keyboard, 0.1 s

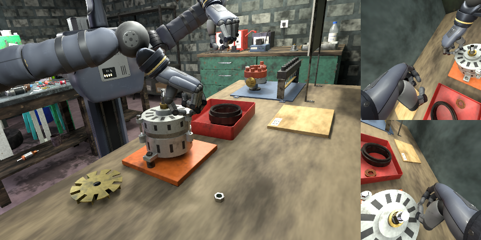R 1 205 527, 0 100 0, 100 0 7, 0, tips 18 37 106, 18 57 108, 7 44 63, -10 42 57, -22 41 52. L 113 72 708, 0 100 -1, -39 1 92, 6, tips 18 -32 106, 18 -62 108, 7 -44 74, -10 -40 66, -21 -39 60. Camera 345, -3 37 93, 100 9 0

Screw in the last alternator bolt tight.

R> e8 ring 0 1 -1 L> x1
